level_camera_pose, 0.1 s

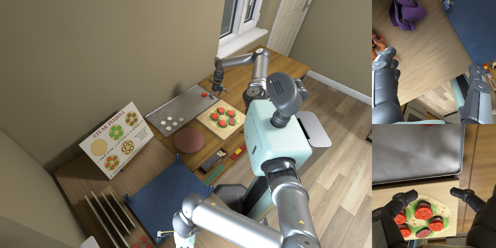R 251 1138 1242, 2 100 1, 76 -2 65, 56, tips 0 -38 134, 23 102 129, 0 36 136, -23 102 129. L 2 921 176, 0 100 0, -3 0 100, 126, tips 0 76 145, 23 -74 147, 0 -74 147, -23 -74 147. Base. Camera 1216, 1 77 64, 100 -1 0
R563784560502600501576498565056t500500500i500500500m500500500r500500500 L501730294500600500497500600126t500500500i500500500m500500500r500500500 B500500500

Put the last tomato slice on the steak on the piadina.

R554784571502600501572498569055
